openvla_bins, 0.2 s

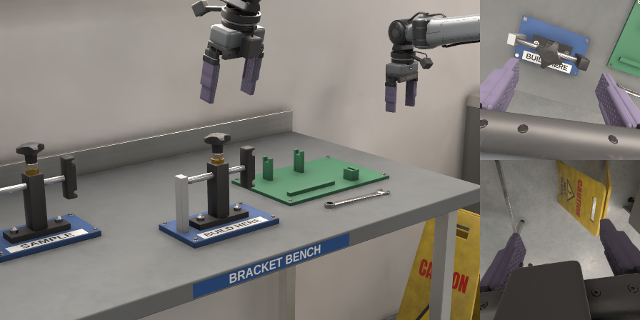R 460 -158 2294, 1 96 28, 68 -21 71, 94. L -21 -127 1466, -16 89 43, 70 -20 69, 94. Base. Camera 557, -1 -96 -28

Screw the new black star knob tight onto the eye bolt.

128 128 128 128 128 128 255 131 121 126 132 128 132 255 128 128 128
